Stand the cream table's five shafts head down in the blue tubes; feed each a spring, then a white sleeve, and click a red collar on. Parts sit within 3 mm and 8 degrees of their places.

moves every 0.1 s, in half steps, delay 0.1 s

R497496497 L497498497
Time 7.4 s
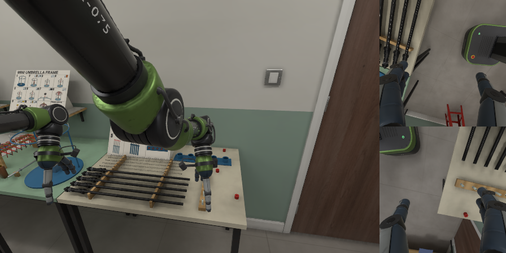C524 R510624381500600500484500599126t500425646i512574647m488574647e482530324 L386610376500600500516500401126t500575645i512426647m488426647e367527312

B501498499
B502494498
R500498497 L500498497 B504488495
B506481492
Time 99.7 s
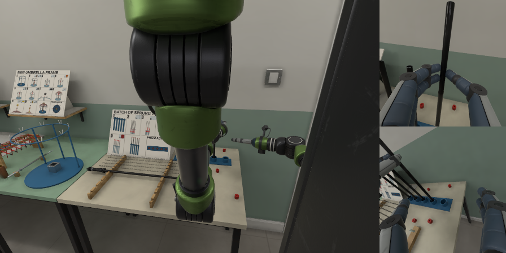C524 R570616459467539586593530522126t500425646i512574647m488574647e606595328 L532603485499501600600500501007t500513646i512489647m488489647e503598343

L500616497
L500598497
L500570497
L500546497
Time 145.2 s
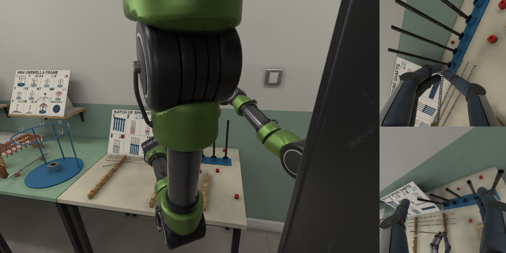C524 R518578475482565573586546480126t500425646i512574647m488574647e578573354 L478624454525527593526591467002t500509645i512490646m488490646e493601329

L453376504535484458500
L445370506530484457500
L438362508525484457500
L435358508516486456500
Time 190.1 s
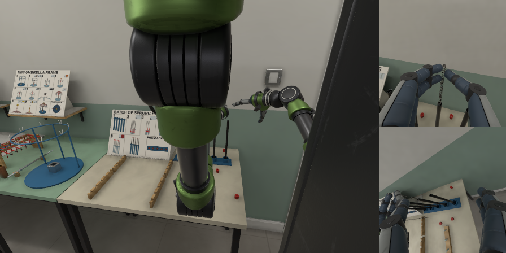C524 R569578466482565574586547480126t500425646i512574647m488574647e602587343 L532580485500502600600499500003t500511646i512491646m488491646e503598344

L500564497
L500534497
R501498496
hold
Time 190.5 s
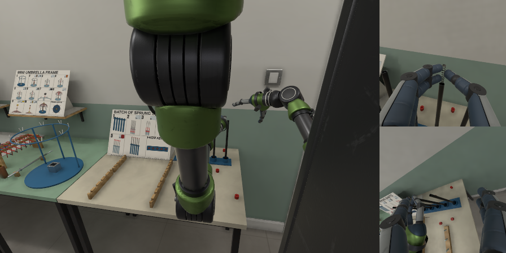C524 R569578466482565574586547480126t500425646i512574647m488574647e602587343 L532591485499502600600499501003t500511646i512491646m488491646e503598343

hold
hold
L502498490t500496499i500503499m500503499
L502498482t500499500i500501500m500501500
L502498465t500501500i500499500m500499500
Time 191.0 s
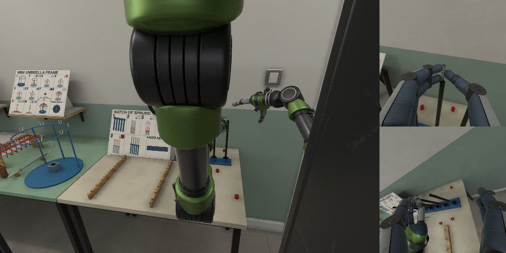C524 R570578466482565574586547480126t500425646i512574647m488574647e602587343 L532591484500502600600499500003t500512646i512491646m488491646e502599342

R500498497 L498502452500500506500t500502500i500498500m500498500
L484518449500502520500t500503500i500496500m500497500
L468538456499504540500t500506499i500495500m500495500
R499500499 L450560465499506559500t500504499
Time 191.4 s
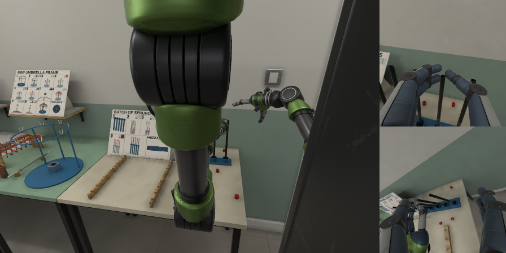C524 R570578466482565574586547480126t500425646i512574647m488574647e602587343 L531593477500502600600505500008t500514646i512489646m488489646e501600335

L437576475496510573500i500497500m500496500
L430588482492512581500i500498501m500498501
L424592488488514582500
L418594493483516580500
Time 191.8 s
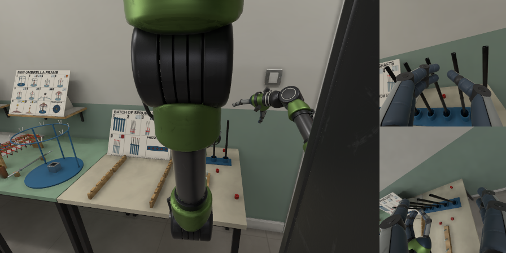C524 R569578466482565574586547480126t500425646i512574647m488574647e602587343 L521606473504505600589544494015t500517645i512485646m488485646e499601332

L417594497479520579500
L412596502473522576500
L411596503466524574500
L409596502461524572500
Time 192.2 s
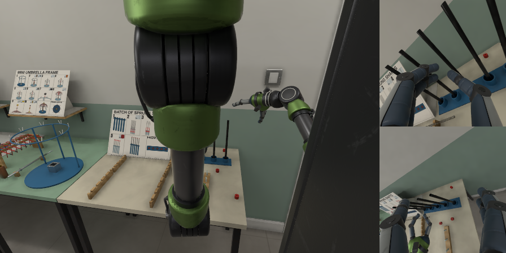C524 R569578466482565574586547480126t500425646i512574647m488574647e602587343 L507622473511519598560577478016t500517645i512484647m488484647e497600337

L409592499457526567500
L414588495452528563500
L421582490450530560500
L439574489445532556500
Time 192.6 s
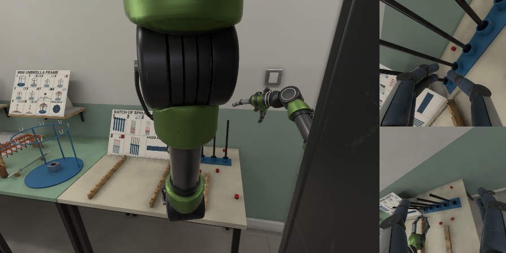C524 R569578466482565574586547480126t500425646i512574647m488574647e602587343 L493638473513546588523585452016t500517645i512484647m488484647e494596348

L458566491447534549500
L479556501457526536500
L494548511471518522500
L503536517484508513500
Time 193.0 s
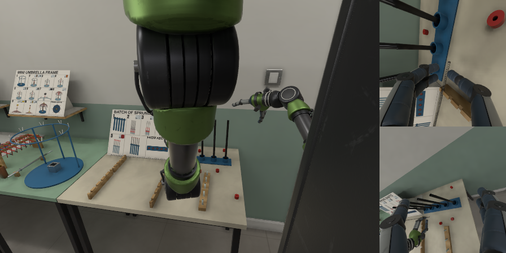C524 R569578466482565574586547480126t500425646i512574647m488574647e602587343 L486650472512571570492571430016t500517645i512484647m488485647e492590361

L504526516
L504514510
hold
L503498500500500500500
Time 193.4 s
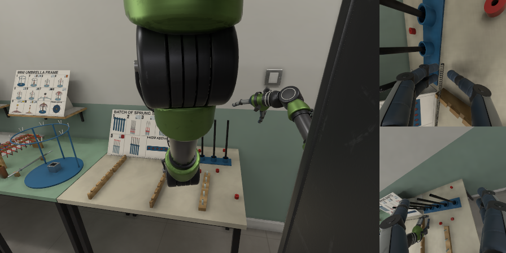C524 R569578466482565574586547480126t500425646i512574647m488574647e602587343 L486655475511574566487567427016t500517645i512484647m488485647e493588366

L501498499
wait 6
L500496500
hold
L501496501
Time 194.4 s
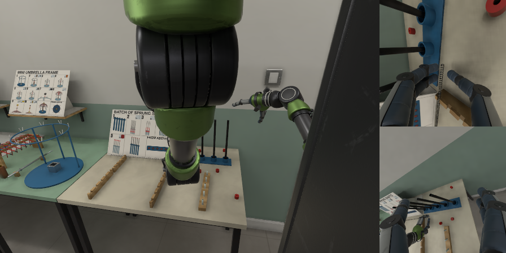C524 R569578466482565574586547480126t500425646i512574647m488574647e602587343 L486655475511574566487567427016t500517645i512484647m488485647e492588366

hold
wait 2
Lt500498501i500503500m500503500
Lt500497500i500504499m500504499
Lt500497500i500504499m500504499
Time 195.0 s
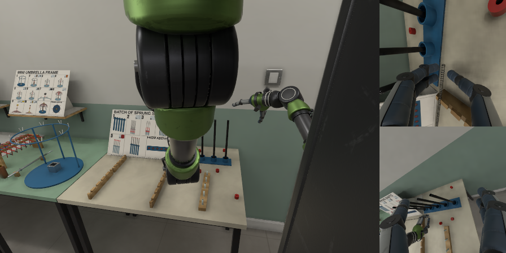C524 R569578466482565574586547480126t500425646i512574647m488574647e602587343 L486655475511574566487567427014t500517646i512485647m488486647e492587367

Lt500496500i500504499m500504499
Lt500496499i500504499m500504499
Lt500495499i500504499m500504499
Lt500495499i500504499m500504499
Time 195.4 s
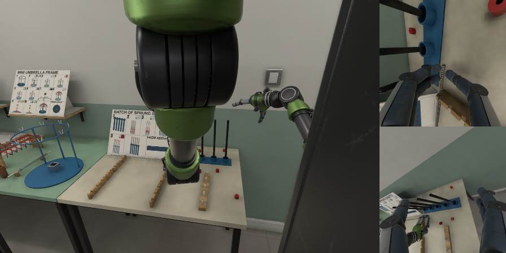C524 R569578466482565574586547480126t500425646i512574647m488574647e602587343 L486655476511574566487567427005t500512645i512490646m488490646e492587367

Li500504499m500504499
Lt500495499m500504499
Lt500494498m500505498
Li500505499
Lt500493497i500505498
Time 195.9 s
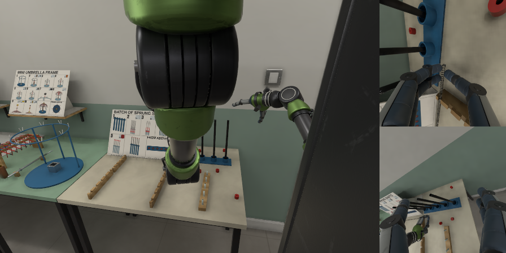C524 R569578466482565574586547480126t500425646i512574647m488574647e602587343 L486655475511574566487567427003t500511646i512491646m488491646e492587367

hold
hold
L500490497504500496500
L500480497510500490500
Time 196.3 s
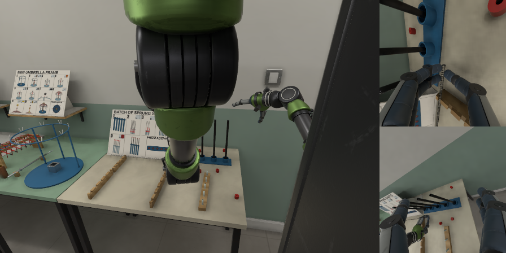C524 R569578466482565574586547480126t500425646i512574647m488574647e602587343 L486655475511574566487567427003t500511646i512491646m488491646e492587366

L499462496520500483500
L499446496529500478500
L496430493537498472500
L492416494541496468500
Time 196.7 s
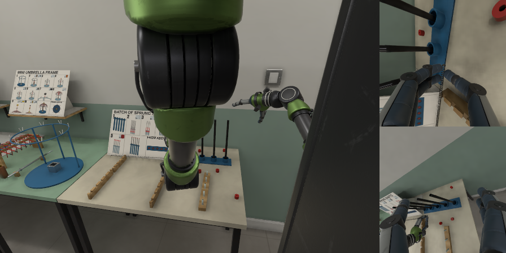C524 R569578466482565574586547480126t500425646i512574647m488574647e602587343 L486649475518565574495575435003t500511645i512491646m488491646e491592359

L489408494544494465500
L484404498544490462500
L479400498543488461500
L473394501542488460500
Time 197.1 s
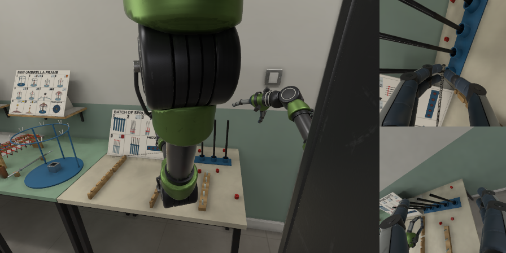C524 R569578466482565574586547480126t500425646i512574647m488574647e602587343 L484634475525542587513588454003t500511645i512491646m488491646e489596350

L465386501540486458500
L456378504537484458500
L446370505532482455500
L439362506528482454500
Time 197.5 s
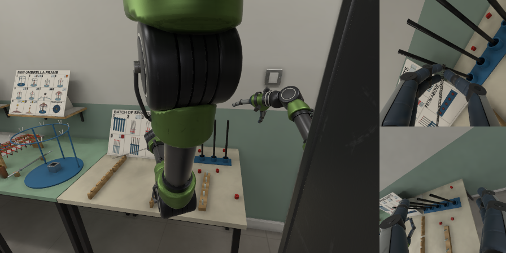C524 R569578466482565574586547480126t500425646i512574647m488574647e602587343 L478615476523516596537590476003t500511645i512491646m488491646e487597346

L435356508522484454500
L435350508516488456500
L443344505509492461500
L456338501503494463500
